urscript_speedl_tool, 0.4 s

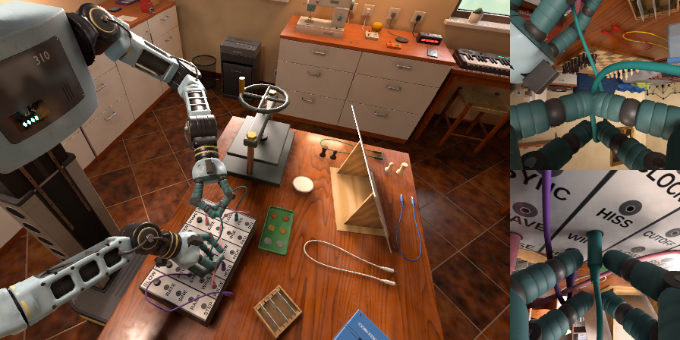R -70 671 315, 66 73 17, -23 -2 97, 14, tips 19 -16 129, 19 14 130, -19 10 129, -19 -9 128. L -66 529 356, 21 50 -84, 97 0 24, 0, tips 19 3 110, 19 -7 110, -19 -7 129, -19 7 129. Base. Camera 1520, 4 72 69, 100 -5 0

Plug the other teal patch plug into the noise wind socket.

speedl(in_tool([-0.009, 0.002, -0.013, 0.00, 0.00, 0.00]), a=5) # right
rq_move(142) # right
set_thumb([0.001, -0.007, 0.002]) # right
set_index([0.000, 0.007, -0.001]) # right
set_middle([0.000, 0.007, 0.000]) # right
set_ring([0.000, -0.040, -0.004]) # right
speedl(in_tool([0.000, 0.093, 0.025, 0.00, 0.00, 0.00]), a=5) # left
rq_move(255) # left
set_thumb([0.000, 0.000, 0.000]) # left
set_index([0.000, 0.000, 0.000]) # left
set_middle([0.000, 0.000, 0.000]) # left
set_ring([0.000, 0.000, 0.000]) # left
set_base([0.000, 0.000, 0.000])
